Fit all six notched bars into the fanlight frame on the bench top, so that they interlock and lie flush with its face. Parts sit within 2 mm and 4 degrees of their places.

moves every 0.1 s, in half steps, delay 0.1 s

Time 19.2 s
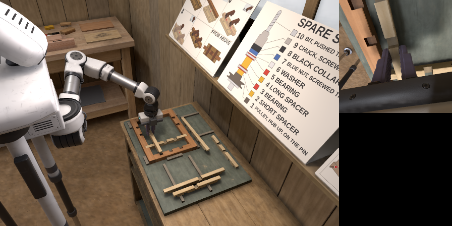C539 R474731496493600498592507540016e395641514

R500512500
R500510500
R500510500
R500510500
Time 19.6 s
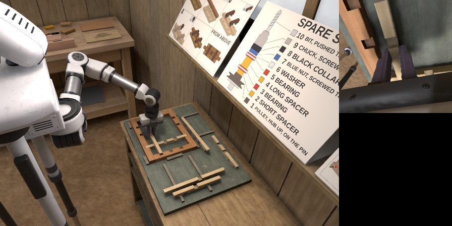C539 R474733496493600498592507540016e395642514

R500508500
R502504501
R504504501
R506504502
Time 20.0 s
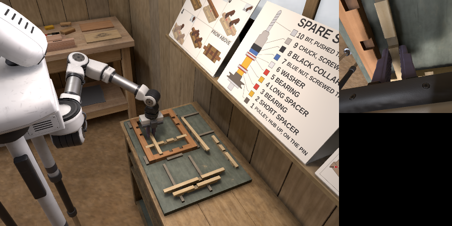C539 R474734496493600498592508540016e396642515

R508504502
R509506504
R507504504501500496500
R507504504502500492500
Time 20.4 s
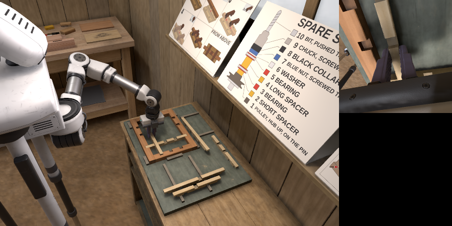C539 R475734496492600497591508540016e397643515

R505506503503500490500
R503508503504500491500
R502508501504500493500
R500508500502500494500
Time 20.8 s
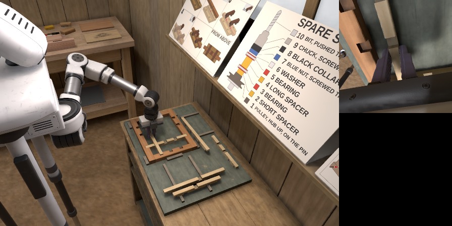C539 R475736497498600500592502540016e394643514

R500506500
hold
hold
R500502500500500500511
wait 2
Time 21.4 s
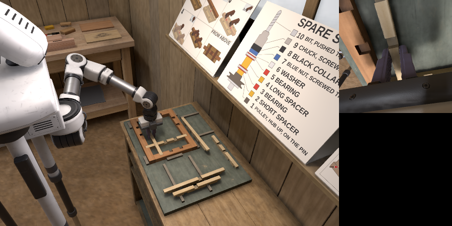C539 R475736496499600500592500540016e393644514

hold
hold
hold
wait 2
R500484500
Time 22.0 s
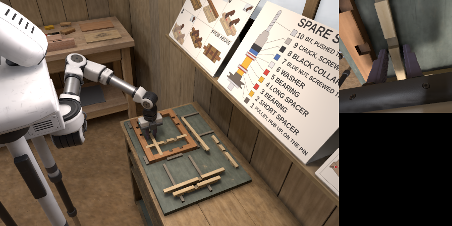C539 R475737496499600500592500540027e393644514

R502464501
R509450498
R518446496
R544460491
